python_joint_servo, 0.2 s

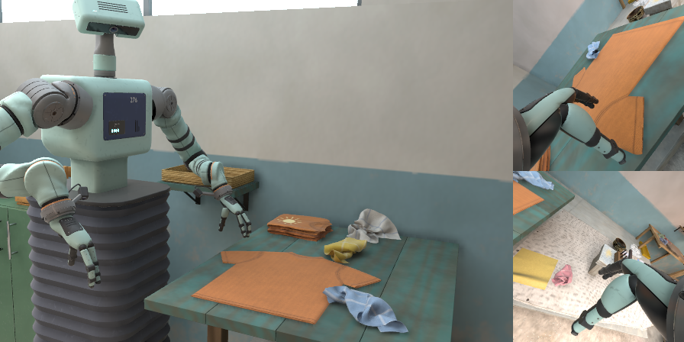R joints -24 55 12 128 66 -81 65, 297 -417 958, -7 15 -99, 94 -32 -12, 81, tips 13 -10 103, 18 89 104, 3 90 105. L joints 0 47 -37 128 32 -78 68, 324 208 881, 0 0 -100, -99 17 0, 81, tips 13 10 103, 18 -89 104, 3 -90 105. Torso joints 361. Base. Camera 985 -1119 1324, -40 90 -16, 91 41 3
right.servo_j([-0.424, 0.967, 0.208, 2.237, 1.154, -1.415, 1.129])
right.gripper.move(0.081)
right.move_thumb(0.013, -0.010, 0.103)
right.move_index(0.018, 0.089, 0.104)
right.move_middle(0.003, 0.090, 0.105)
left.servo_j([0.004, 0.823, -0.638, 2.236, 0.555, -1.364, 1.182])
left.gripper.move(0.081)
left.move_thumb(0.013, 0.010, 0.103)
left.move_index(0.018, -0.089, 0.104)
left.move_middle(0.003, -0.090, 0.105)
torso.move(0.361)
base.move(0.000, 0.000, 0.000)

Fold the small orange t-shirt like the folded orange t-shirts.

right.servo_j([-0.211, 0.822, -0.085, 2.165, 0.965, -1.497, 1.231])
left.servo_j([0.004, 0.823, -0.639, 2.233, 0.554, -1.359, 1.180])
torso.move(0.362)
